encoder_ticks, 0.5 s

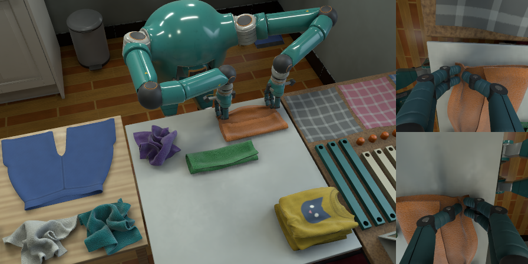R joints 129 34 -80 114 97 -84 -73, 364 54 797, 0 0 -100, -100 1 0, 1, tips 0 -8 142, 12 10 144, -12 10 144. L joints 119 102 -85 140 -81 79 63, 363 279 797, 0 0 -100, 100 -1 0, 1, tips 0 8 142, 12 -10 144, -12 -10 145. Torso joints 304. Base. Camera 1299 -354 1993, -58 19 -79, 28 96 2
3515,2440,1134,3340,3156,1092,1219,1,0,-8,142,12,10,144,-12,10,144,3404,3213,1084,3644,1126,2945,2762,1,0,8,142,12,-10,144,-12,-10,145,304,0,0,2048

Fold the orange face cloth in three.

3512,2440,1132,3332,3153,1092,1212,0,0,-2,140,12,3,143,-12,5,143,3400,3208,1083,3635,1123,2943,2759,0,0,3,140,12,-5,143,-12,-4,143,304,0,0,2048
